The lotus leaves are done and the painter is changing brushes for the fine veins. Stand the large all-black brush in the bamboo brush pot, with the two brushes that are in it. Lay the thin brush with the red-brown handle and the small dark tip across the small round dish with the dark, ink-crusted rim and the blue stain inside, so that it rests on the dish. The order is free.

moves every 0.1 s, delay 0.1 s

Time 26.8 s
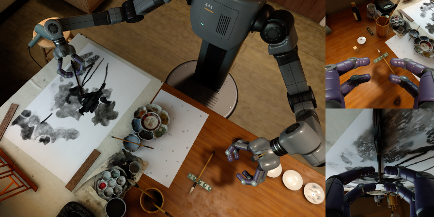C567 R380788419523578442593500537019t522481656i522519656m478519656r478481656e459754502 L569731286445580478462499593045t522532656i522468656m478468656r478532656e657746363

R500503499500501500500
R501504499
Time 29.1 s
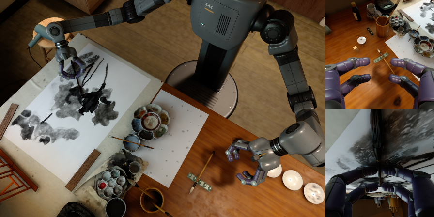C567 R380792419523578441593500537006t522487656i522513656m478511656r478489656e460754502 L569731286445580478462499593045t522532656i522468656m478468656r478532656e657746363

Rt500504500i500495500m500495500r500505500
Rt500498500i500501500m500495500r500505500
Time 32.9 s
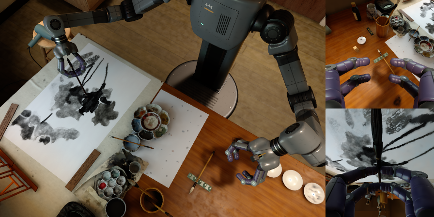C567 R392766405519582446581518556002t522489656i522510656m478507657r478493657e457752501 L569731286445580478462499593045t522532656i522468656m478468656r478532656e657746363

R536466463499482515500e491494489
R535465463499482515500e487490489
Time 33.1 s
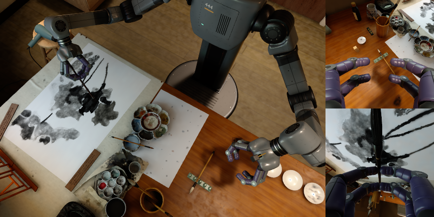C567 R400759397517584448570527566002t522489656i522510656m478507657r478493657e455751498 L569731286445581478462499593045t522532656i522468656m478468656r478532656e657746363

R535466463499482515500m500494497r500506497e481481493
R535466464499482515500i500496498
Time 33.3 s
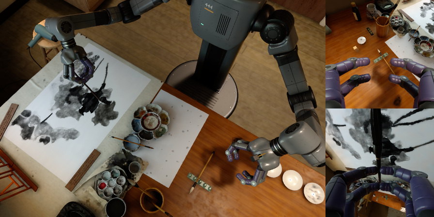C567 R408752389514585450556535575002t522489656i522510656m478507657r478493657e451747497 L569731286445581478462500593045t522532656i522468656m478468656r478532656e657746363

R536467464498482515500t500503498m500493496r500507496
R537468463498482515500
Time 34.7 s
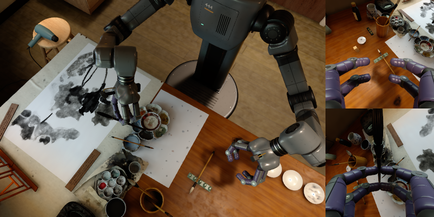C567 R468723326489585449442536573002t522489656i522510656m478507657r478493657e449727441 L569731286445581478462500593045t522532656i522468656m478468656r478532656e657745363

R543496456498483514500
R542495457498483515500
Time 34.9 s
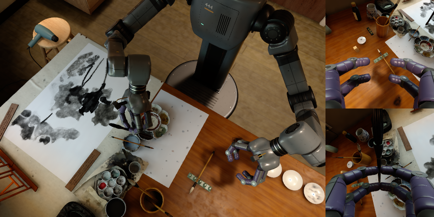C567 R477722317486583446430530564002t522489656i522510656m478507657r478493657e453723433 L569731286445581478462499593045t522532656i522468656m478468656r478532656e657746363

R541495457498483515500e522485466
R542495457498483514500e525485467
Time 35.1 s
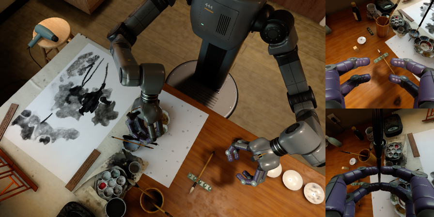C567 R486721307483581444419521554002t522489656i522510656m478507657r478493657e457719425 L569731286445581478462499593045t522532656i522468656m478468656r478532656e657746363

R543495457498482514500e526482468
R540495456498482515500e527481470
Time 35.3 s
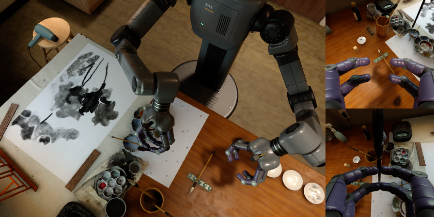C567 R495720297482579441411512543002t522489656i522510656m478507657r478493657e463715418 L569731286445581478462500593045t522532656i522468656m478468656r478532656e657745363

R536498454498483515500e529481472
R527500455498484514500e528482476
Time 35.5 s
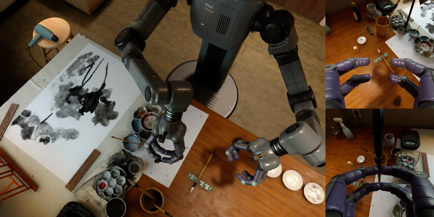C567 R504719288481577439405501531002t522489656i522510656m478507657r478493657e470710411 L569731286445580478462499593045t522532656i522468656m478468656r478532656e657746363

R512503458498485512500e522487483
R498506463498487510500e516491488
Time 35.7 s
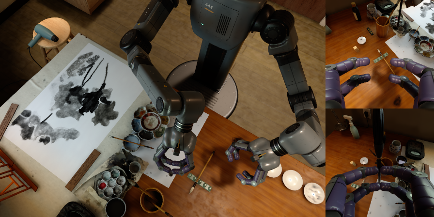C567 R509719278480574436402490519002t522489656i522510656m478507657r478493657e475706407 L569731286445580478462499593045t522532656i522468656m478468656r478532656e657746363

R487509467499489508500e511493493
R484509471499491506500e509495495
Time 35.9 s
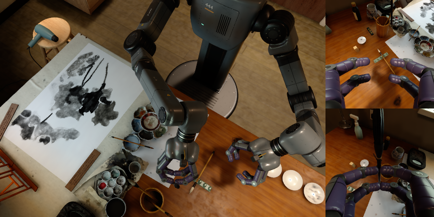C567 R508720270480573434402483510002t522489656i522510656m478507657r478493657e478704405 L569731286445580478462499593045t522532656i522468656m478468656r478532656e657746363

R486508478498494504500
R489506486498496503500
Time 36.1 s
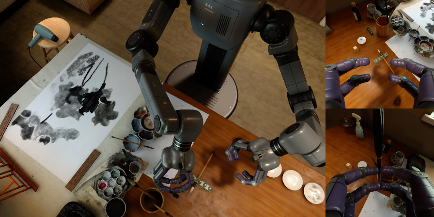C567 R505722264481572433402478504002t522489656i522510656m478507657r478493657e480703404 L569731286445580478462500593045t522532656i522468656m478468656r478532656e657746363

R494503494
Rt500502499m500494497r500506497
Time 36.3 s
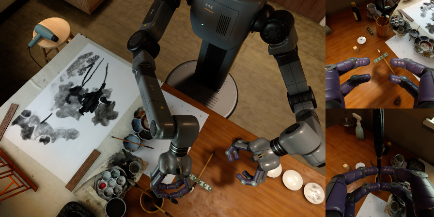C567 R503723261481571432403476502002t522489656i522510656m478507657r478493657e481703403 L569731286445580478462499593045t522532656i522468656m478468656r478532656e657746363

Ri500497498m500495497r500505497
hold
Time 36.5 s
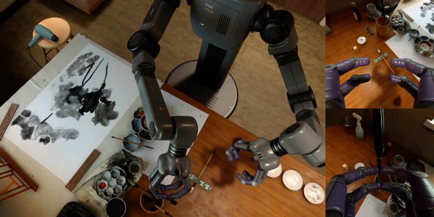C567 R503723261481571432403476502002t522489656i522510656m478507657r478493657e480703404 L569731286445580478462499593045t522532656i522468656m478468656r478532656e657746363

R500503500
R499510499499499501500
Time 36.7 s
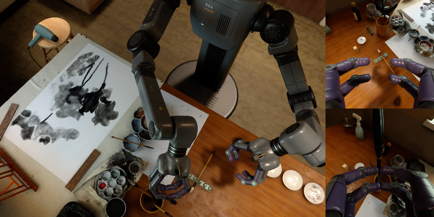C567 R503723261482570431403477502002t522489656i522510656m478507657r478493657e480703404 L569731286445580478462499593045t522532656i522468656m478468656r478532656e657746363

R497520500498498502500
R496529501e492513507
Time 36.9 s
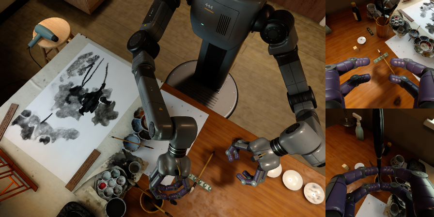C567 R503726261481570431403476501002t522489656i522510656m478507657r478493657e479706405 L569731286445580478462499593045t522532656i522468656m478468656r478532656e657746363

R495535501499499500500e491510507
R494536502
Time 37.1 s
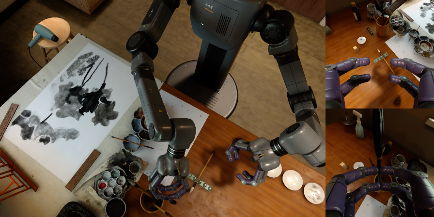C567 R502733261481569430403475501002t522489656i522510656m478507657r478493657e477708406 L569731286445580478462499593045t522532656i522468656m478468656r478532656e657746363

R494538503
R494538503
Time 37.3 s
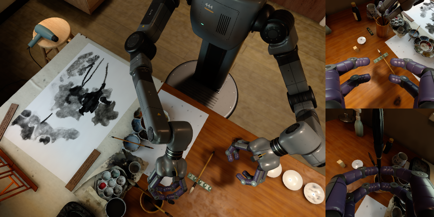C567 R500741261482569430403475501002t522489656i522510656m478507657r478493657e476711408 L569731286445580478462499593045t522532656i522468656m478468656r478532656e657746363

R495536503
R495530502
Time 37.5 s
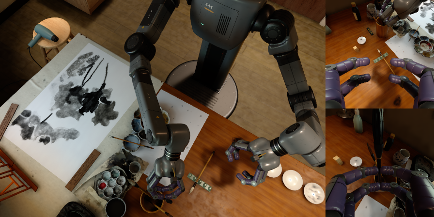C567 R499750262482569429403475501002t522489656i522510656m478507657r478493657e476714409 L569731286445580478462499593045t522532656i522468656m478468656r478532656e657746363

R496524502
R497516502
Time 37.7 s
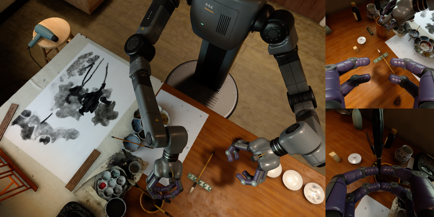C567 R498756262482569430403475501002t522489656i522510656m478507657r478493657e476716410 L569731286445580478462499593045t522532656i522468656m478468656r478532656e657746363

R499509501t500501500i500498499m500497499r500503499
Rt500501500i500499500m500499500r500501500
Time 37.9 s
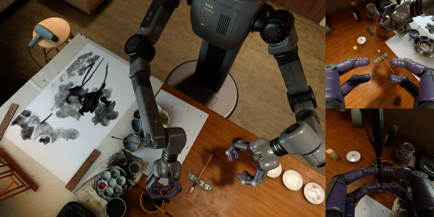C567 R498759263482569429403475501002t522489656i522510656m478507657r478493657e475717410 L569731286445580478462499593045t522532656i522468656m478468656r478532656e657746363

R500501501t500499500i500502500m500501500r500499500
Rt500497500i500503500m500503500r500497500
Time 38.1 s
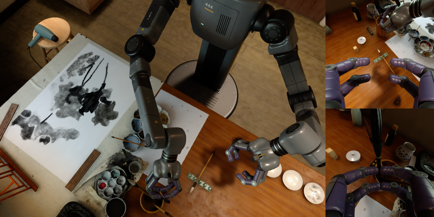C567 R498759263482568429403475501002t522489656i522510656m478508657r478492657e475717410 L569731286445580478462499593045t522532656i522468656m478468656r478532656e657746363

Rt500495500i500505500m500504499r500496499
Rt500493500i500507500m500510499r500490499
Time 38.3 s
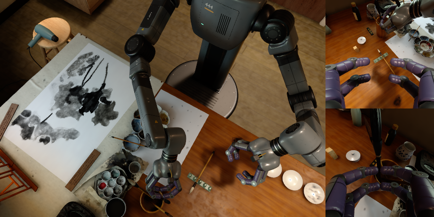C567 R498760263482569429403475501006t522487656i522512656m478510657r478490657e475717410 L569731286445580478462499593045t522532656i522468656m478468656r478532656e657746363

Rt500493500i500508500m500511499r500489499
Rt500496500
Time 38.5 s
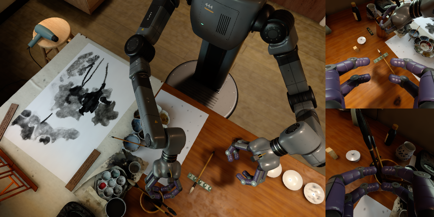C567 R498759263482569429403475501015t522482656i522516656m478515656r478485656e475717410 L569731286445580478462499593045t522532656i522468656m478468656r478532656e657746363

Rm500504500r500496500
Rm500501500r500499500
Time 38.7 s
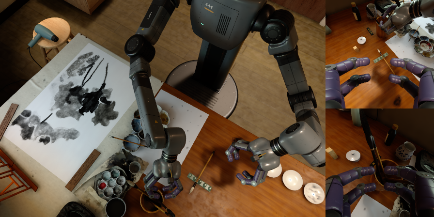C567 R498759263482569429403475501021t522480656i522520656m478520656r478480656e475717410 L569731286445580478462499593045t522532656i522468656m478468656r478532656e657746363

hold
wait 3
R502498508
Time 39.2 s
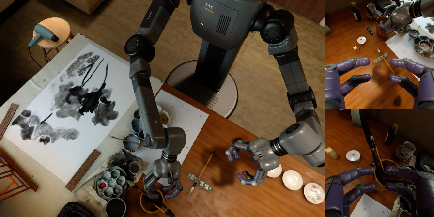C567 R498759263482569429403475501022t522480656i522521656m478521656r478479656e475717410 L569731286445580478462499593045t522532656i522468656m478468656r478532656e657746363

R504496517
R507492527
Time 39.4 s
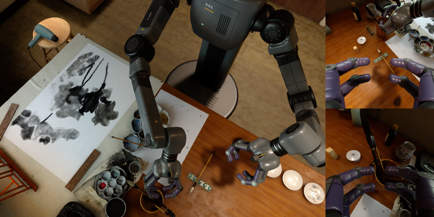C567 R499759265482569429403475500022t522480656i522521656m478521656r478479656e472718412 L569731286445580478462499593045t522532656i522468656m478468656r478532656e657746363

R509488536e478508518
R510481540e477505519
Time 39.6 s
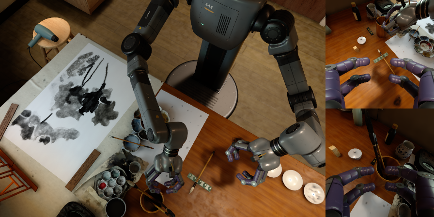C567 R500757271482568429403475501022t522480656i522521656m478521656r478479656e467720417 L569731286445580478462499593045t522532656i522468656m478468656r478532656e657746363

R510475539e479500517
R509471534
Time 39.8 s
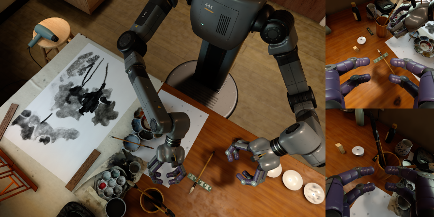C567 R503752280482568429403475501022t522480656i522521656m478521656r478479656e462720421 L569731286445580478462499593045t522532656i522468656m478468656r478532656e657746363

R508473530t500496500i500504500m500504500r500496500
R506478522t500488500i500511500m500511500r500489500
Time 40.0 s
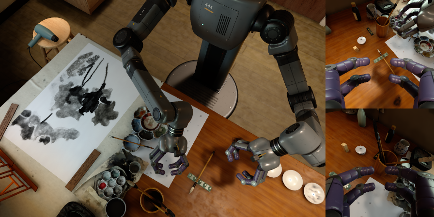C567 R505746287482568429403475501022t522479656i522521656m478521656r478479656e459719423 L569731286445580478462499593045t522532656i522468656m478468656r478532656e657746363

R503485514
R501493507
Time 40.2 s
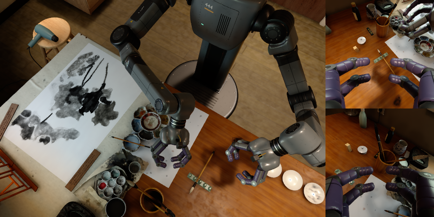C567 R506742292482568429403475500036t522472656i522527656m478527656r478473656e457718424 L569731286445580478462499593045t522532656i522468656m478468656r478532656e657746363

Ri500503500
hold
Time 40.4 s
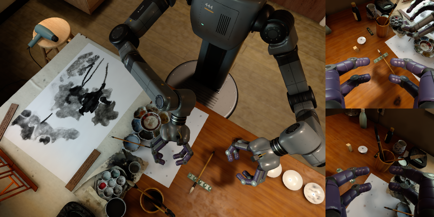C567 R506741293482568429403475501044t522468656i522531656m478531656r478469656e457718425 L569731286445580478462499593045t522532656i522468656m478468656r478532656e657746363

R500499500
hold
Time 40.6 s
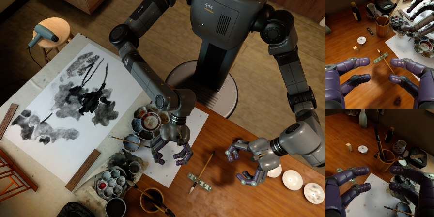C567 R506741293482569429403475501045t522467656i522532656m478532656r478468656e457718424 L569731286445580478462499593045t522532656i522468656m478468656r478532656e657746363

hold
hold
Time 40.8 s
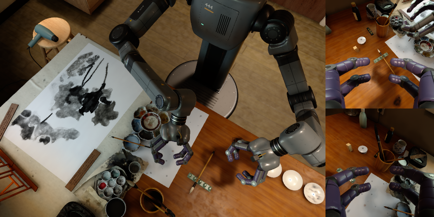C567 R506741293482569429403475501045t522467656i522532656m478532656r478468656e457718424 L569731286445580478462499593045t522532656i522468656m478468656r478532656e657746363

hold
hold
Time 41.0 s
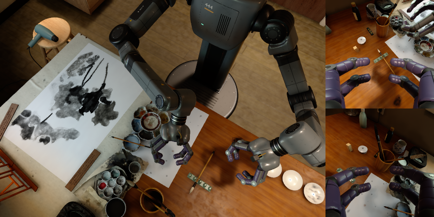C567 R506741293482569429403475501045t522467656i522532656m478532656r478468656e457718424 L569731286445580478462499593045t522532656i522468656m478468656r478532656e657746363

hold
hold
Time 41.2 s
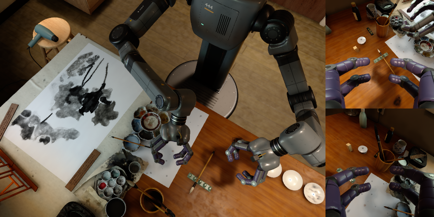C567 R506741293482569429403475501045t522467656i522532656m478532656r478468656e457718424 L569731286445580478462499593045t522532656i522468656m478468656r478532656e657746363

hold
hold
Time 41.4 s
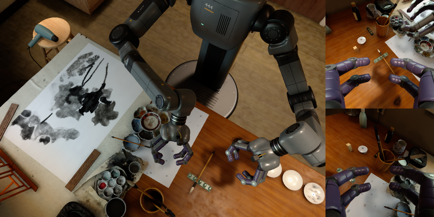C567 R506741293482569429403475501045t522467656i522532656m478532656r478468656e457718424 L569731286445580478462499593045t522532656i522468656m478468656r478532656e657746363

done
